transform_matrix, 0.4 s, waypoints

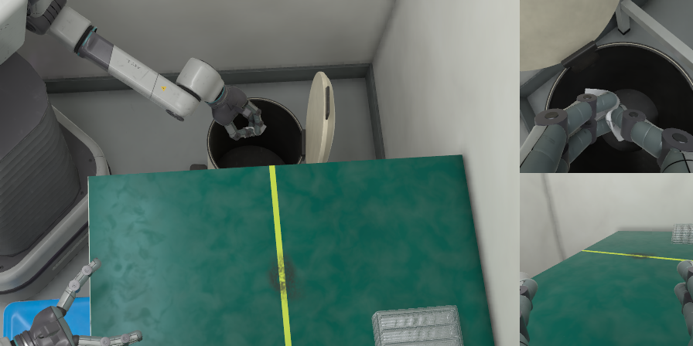R 582 -84 843, 31 95 -7, 95 -31 -3, 126, tips 0 -75 146, 12 74 147, -12 74 147. L 455 476 433, 53 25 -81, 9 -97 -23, 0, tips 0 10 144, 12 1 145, -12 2 145. Camera 914 -200 2364, -18 29 -94, 76 65 5
right matrix: 0.048 0.950 0.310 0.582 0.059 -0.312 0.948 -0.084 0.997 -0.027 -0.071 0.843; gripper: 0.126; thumb: 0.000 -0.075 0.146; index: 0.012 0.074 0.147; middle: -0.012 0.074 0.147
left matrix: 0.842 0.094 0.531 0.455 -0.047 -0.968 0.246 0.476 0.537 -0.232 -0.811 0.433; gripper: 0.000; thumb: 0.000 0.010 0.144; index: 0.012 0.001 0.145; middle: -0.012 0.002 0.145

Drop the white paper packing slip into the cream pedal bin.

right matrix: 0.047 0.950 0.310 0.582 0.059 -0.312 0.948 -0.084 0.997 -0.026 -0.071 0.842
left matrix: 0.842 0.095 0.531 0.455 -0.046 -0.968 0.247 0.476 0.538 -0.233 -0.811 0.427; thumb: 0.000 -0.018 0.127; index: 0.012 0.023 0.131; middle: -0.012 0.021 0.133
